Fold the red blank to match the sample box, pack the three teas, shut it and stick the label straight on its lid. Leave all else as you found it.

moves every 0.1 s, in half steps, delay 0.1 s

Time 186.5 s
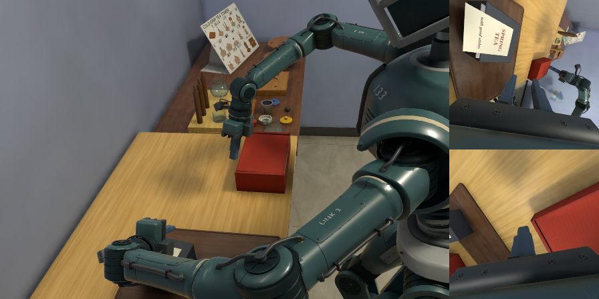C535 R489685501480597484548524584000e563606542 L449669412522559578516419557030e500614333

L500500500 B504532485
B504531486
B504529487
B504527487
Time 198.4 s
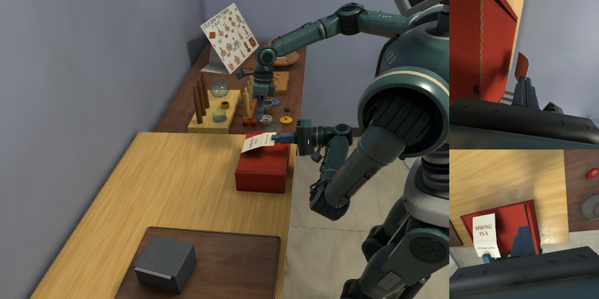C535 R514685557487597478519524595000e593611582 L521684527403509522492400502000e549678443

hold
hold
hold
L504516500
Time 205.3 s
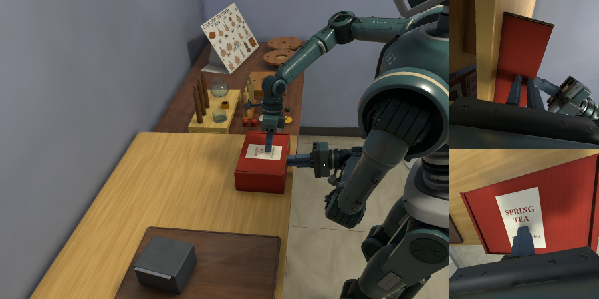C535 R520699527487597478516524596000e587615577 L532702521403509522491400501012e558683440

R539510491501500503500
R533512492502500501500
R521510495
L495500502
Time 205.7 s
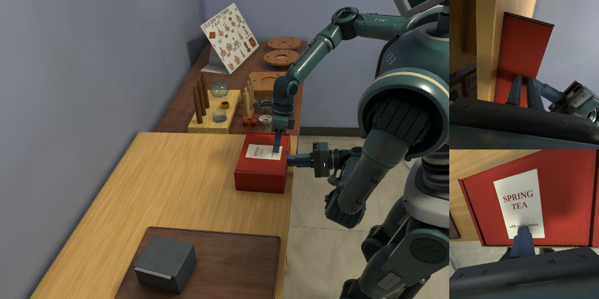C535 R525699526482596480515523596000e589613579 L532702521403509522491400502012e558683440

hold
hold
R514474516499500497540 L507500499
R520442540502500496540e533460528 L519500494500500500538
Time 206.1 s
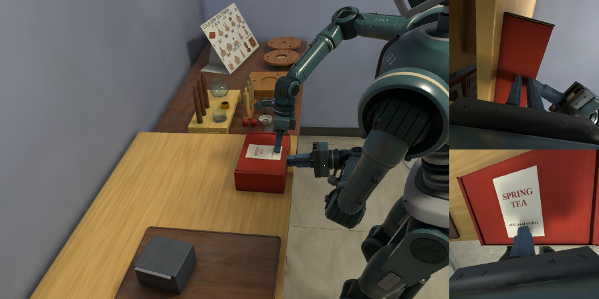C535 R527697527483596479516523596000e590612581 L533702521403509521491400502012e559683440

R520434569503502499540e549454536 L530494482e510498498
R526452588504502497540e558466539 L535486467e504504475
R531466602505502498540e566478539 L538482452e489506469
R530466603505502498540e566480534 L539478446e483502471
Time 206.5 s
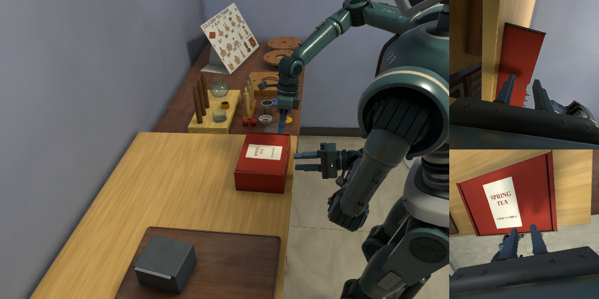C535 R532686545484597483517520596033e603605589 L540700514403509522491400501044e559683436

R531464602505504498540e562482528 L524484463
R530466603507504499537e564480524
R530466603507502499500
R529470596505502498500
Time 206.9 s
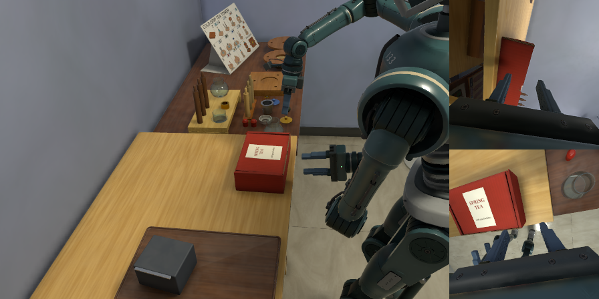C535 R539679566484598487519516597069e616601594 L543698509403509522491400502050e557683433

R518480561504502497500
R507492522
hold
hold
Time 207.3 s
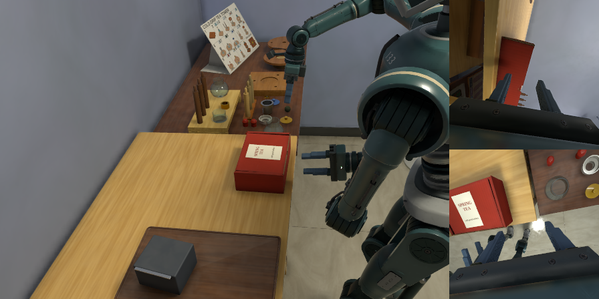C535 R541676574485598488520514597079e620601595 L543698509403509522491400501050e557683433

hold
hold
R498502499
hold
hold
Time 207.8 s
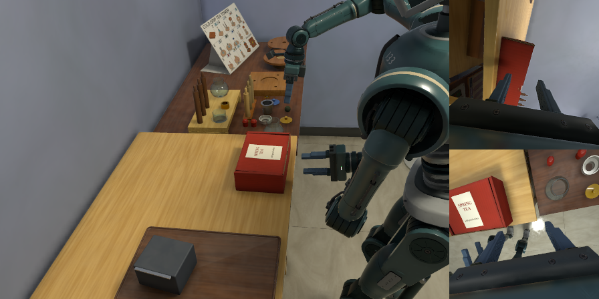C535 R541676574485598489520514597079e620601595 L543698509403509522491400501050e557683433

hold
hold
hold
hold
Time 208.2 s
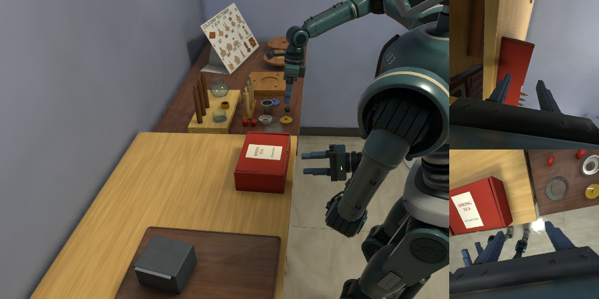C535 R541676574485598489520514597079e620601595 L543698509403509522491400501050e557683433

hold
hold
hold
hold
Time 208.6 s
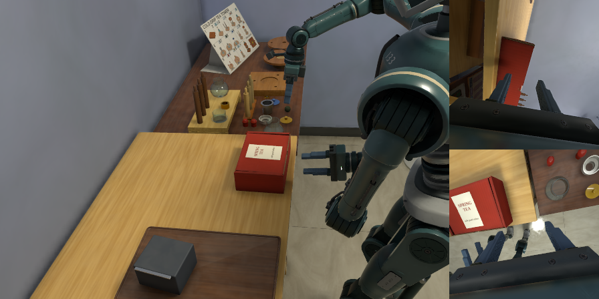C535 R541676574485598489520514597079e620601595 L543698509403509522491400501050e557683433

done
